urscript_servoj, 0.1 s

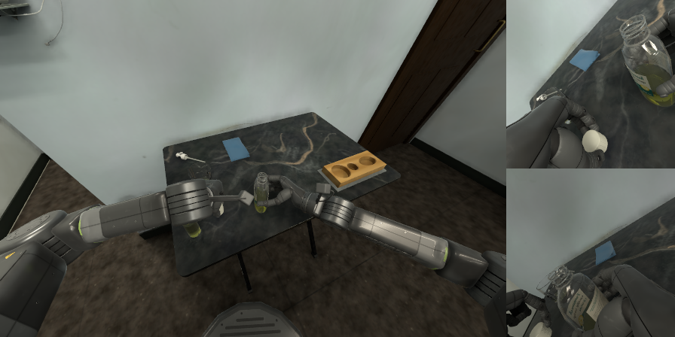R joints 48 54 -64 117 32 -12 103, 478 -45 68, 0 95 -32, 100 1 2, 61, tips 16 9 124, 21 84 125, 4 86 126, -13 87 122, -28 81 109. L joints 70 34 -69 129 34 -103 79, 441 86 55, 0 0 -100, -100 -2 0, 25, tips 15 -25 124, 24 -64 126, 6 -65 125, -10 -41 58, -21 -39 53. Torso joints 178. Base. Head -3 37. Camera 165 -4 510, 69 -4 -72, -5 -100 1
servoj([0.8459, 0.9451, -1.1202, 2.0378, 0.5643, -0.2009, 1.7992]) # right
rq_move(92) # right
set_thumb([0.016, 0.009, 0.124]) # right
set_index([0.021, 0.084, 0.125]) # right
set_middle([0.004, 0.086, 0.126]) # right
set_ring([-0.013, 0.087, 0.122]) # right
set_little([-0.028, 0.081, 0.109]) # right
servoj([1.2211, 0.5881, -1.2065, 2.2575, 0.5951, -1.8059, 1.3746]) # left
rq_move(189) # left
set_thumb([0.015, -0.025, 0.124]) # left
set_index([0.024, -0.064, 0.126]) # left
set_middle([0.006, -0.065, 0.125]) # left
set_ring([-0.010, -0.041, 0.058]) # left
set_little([-0.021, -0.039, 0.053]) # left
set_torso([0.178])
set_base([0.000, 0.000, 0.0000])
set_head([-0.0475, 0.6374])

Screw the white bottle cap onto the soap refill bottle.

servoj([0.8484, 0.9455, -1.1228, 2.0376, 0.5670, -0.2027, 1.7996]) # right
rq_move(131) # right
set_thumb([0.016, 0.036, 0.120]) # right
set_index([0.021, 0.069, 0.124]) # right
set_middle([0.004, 0.077, 0.124]) # right
set_ring([-0.012, 0.083, 0.122]) # right
servoj([1.3573, 0.5012, -1.2223, 2.2753, 0.7165, -1.9386, 1.5056]) # left
rq_move(228) # left
set_thumb([0.017, -0.047, 0.118]) # left
set_index([0.022, -0.053, 0.123]) # left
set_middle([0.005, -0.055, 0.121]) # left
set_little([-0.021, -0.040, 0.052]) # left
set_base([0.000, 0.000, 0.0001])
